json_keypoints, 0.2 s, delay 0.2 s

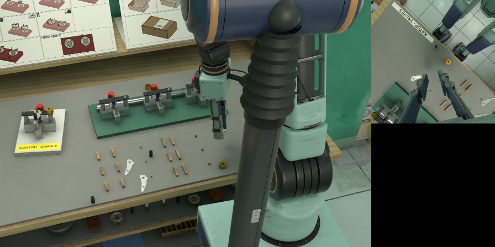R 367 31 91, -5 -12 -99, -88 47 -1, 31. Camera -565 379 979, 72 -20 -66, -24 -97 2
{"arm": {"points": [373.6, 45.2, 210.3, 389.3, 19.5, 91.5, 344.7, 43.2, 91.2]}}

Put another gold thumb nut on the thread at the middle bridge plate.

{"arm": {"points": [310.4, 61.4, 175.5, 330.8, 35.9, 57.3, 281.3, 46.3, 57.3]}}
